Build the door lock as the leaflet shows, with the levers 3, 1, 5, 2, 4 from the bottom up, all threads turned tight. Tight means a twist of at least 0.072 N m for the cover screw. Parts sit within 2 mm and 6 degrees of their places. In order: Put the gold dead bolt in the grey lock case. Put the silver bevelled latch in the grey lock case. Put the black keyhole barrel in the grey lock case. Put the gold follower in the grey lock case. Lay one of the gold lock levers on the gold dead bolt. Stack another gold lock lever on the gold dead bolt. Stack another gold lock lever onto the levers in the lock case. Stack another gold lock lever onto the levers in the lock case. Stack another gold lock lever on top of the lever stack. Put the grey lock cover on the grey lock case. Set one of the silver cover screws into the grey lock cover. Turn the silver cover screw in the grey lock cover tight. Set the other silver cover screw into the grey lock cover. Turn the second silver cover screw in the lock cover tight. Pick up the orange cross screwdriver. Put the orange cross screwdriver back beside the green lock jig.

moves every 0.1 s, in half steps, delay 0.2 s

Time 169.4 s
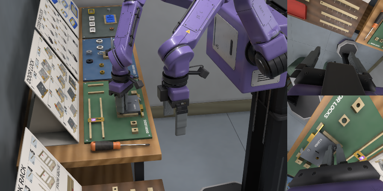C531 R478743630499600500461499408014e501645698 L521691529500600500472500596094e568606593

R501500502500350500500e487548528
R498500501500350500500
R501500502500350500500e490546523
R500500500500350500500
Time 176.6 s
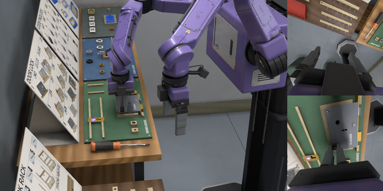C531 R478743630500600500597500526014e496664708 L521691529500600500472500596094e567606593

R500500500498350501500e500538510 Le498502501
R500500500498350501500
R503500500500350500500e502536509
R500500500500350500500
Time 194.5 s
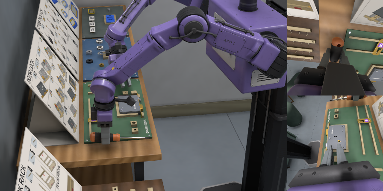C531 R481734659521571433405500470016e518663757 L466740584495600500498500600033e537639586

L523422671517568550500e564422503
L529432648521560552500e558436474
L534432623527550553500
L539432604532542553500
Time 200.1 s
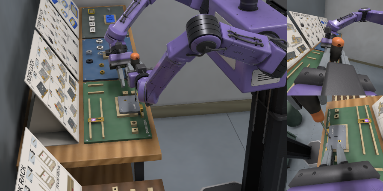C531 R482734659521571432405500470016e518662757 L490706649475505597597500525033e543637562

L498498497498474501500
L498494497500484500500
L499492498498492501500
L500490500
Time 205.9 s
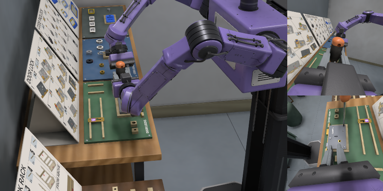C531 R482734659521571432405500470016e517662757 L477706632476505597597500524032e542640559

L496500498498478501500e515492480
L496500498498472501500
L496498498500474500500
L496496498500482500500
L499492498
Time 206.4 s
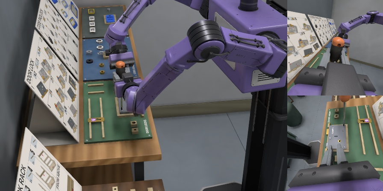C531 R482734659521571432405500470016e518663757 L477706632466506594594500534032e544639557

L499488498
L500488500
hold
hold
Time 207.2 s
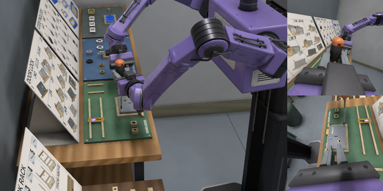C531 R482734659521571432405500470016e518663757 L477704632459506591591500541032e546637555

L491478495453442473500
L480506485444430465500
L469528474444426458500
L458542460445428454500
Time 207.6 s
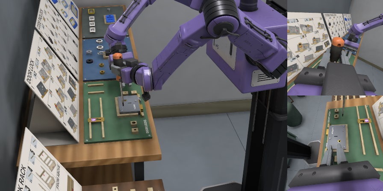C531 R482734659521571433405500470016e518663757 L475699632440527576579502561032e554623561

L452548446451430452500
L452552433459432448500
L456556420466434445500
L463560409472438443500
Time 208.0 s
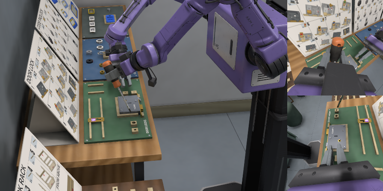C531 R482734659521571432405500470016e518663757 L468706625430563534549508587032e562610588

L470564398480442442500
L482568391488446440500
L493570385497452441500
L508572381505458442500
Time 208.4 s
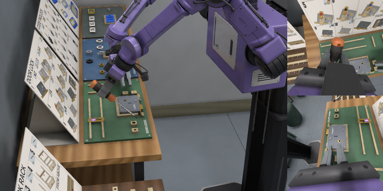C531 R482734659521571432405500470016e518663757 L462716609449586500518511598032e555615595

L519576383509464444500
L528590391516472449500
L531602407518478455500
L524596437515488470500
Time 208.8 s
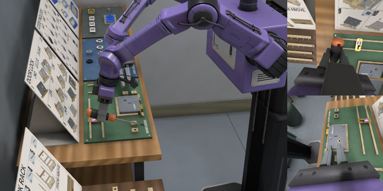C531 R482734659521571432404500470016e518663757 L463728590483598493496506600032e544627584

L514574466
L505540491
hold
hold
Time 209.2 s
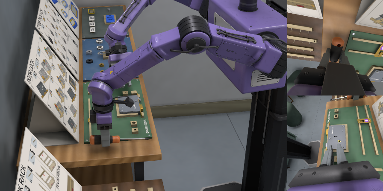C531 R481734659521571433404500470016e518663757 L467744579500600501490499599032e537642573

hold
hold
L502508499499498498500
L502516499
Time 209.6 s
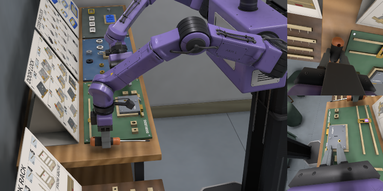C531 R482734659521571432405500470016e518663757 L467745579500600500490500599032e536643573

L502522499
L499520498
L499516498
L500512500
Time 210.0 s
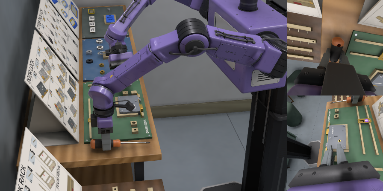C531 R482734659521571432405500470016e518663757 L467747579500600500489500599032e536644574

hold
L501502502500500500510
hold
L502500499
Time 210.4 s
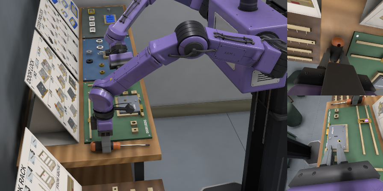C531 R482734659521571433405500470016e518663757 L467750579500600500489500599033e535646574

hold
hold
L500500500
hold
hold
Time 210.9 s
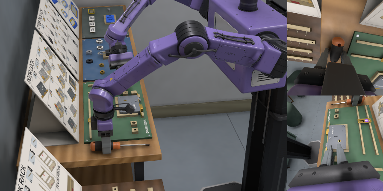C531 R482734659521571432405500470016e518663757 L467750579500600500489500599042e535646574

R500480516500500500540 L500476500
R498460532500500500540 L503448500
R496438552500502500540 L514408502e530434489
R495430561500500500524 L529386505
R495436555 L549386507
R495450542 L560404508
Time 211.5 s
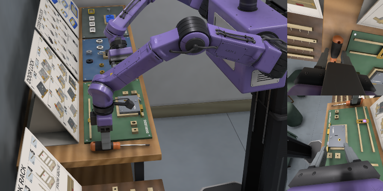C531 R481729663521571432404500471056e521662761 L467743579500600500489500599042e537641573

R497472522 L557432508
L545454505
L525476503
L511490501
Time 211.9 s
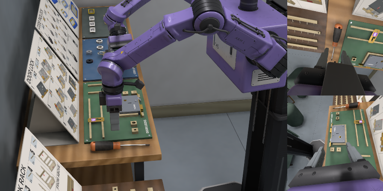C531 R480719671520571432404499471070e528662766 L476725580499600500489500599042e547625572

hold
hold
hold
hold
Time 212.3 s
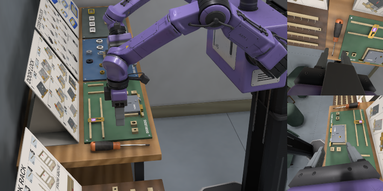C531 R480719672521571432404500470070e528662766 L479722581500600500489500599042e550622572

hold
hold
hold
hold
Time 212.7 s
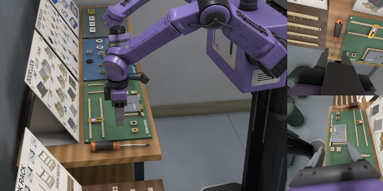C531 R480719672521571432404500470070e528662766 L479722581500600500489500599042e550622572

hold
hold
hold
hold
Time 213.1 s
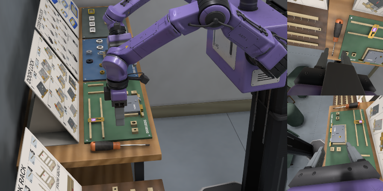C531 R480719672521571432404500470070e528662766 L479722581500600500489500599042e550622572

done
